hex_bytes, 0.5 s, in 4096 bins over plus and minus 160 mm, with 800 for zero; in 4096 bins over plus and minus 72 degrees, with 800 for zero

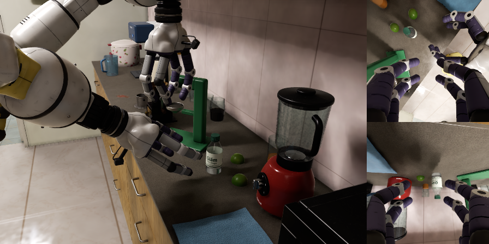R -3 485 868, 72 59 36, -45 0 89, 105, tips 29 -66 234, 29 65 234, -29 65 234, -29 -65 234. L -47 324 985, -1 100 1, -61 0 -79, 51, tips 29 39 235, 29 -38 235, -29 -38 235, -29 38 235. Camera 627, 0 40 92, 100 -1 0

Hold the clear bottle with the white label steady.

8879A2BA77987067BE7AA800800800800800800800800800800800800B3C673ACF7F98068A4BE7800800800800800800800800800800800800
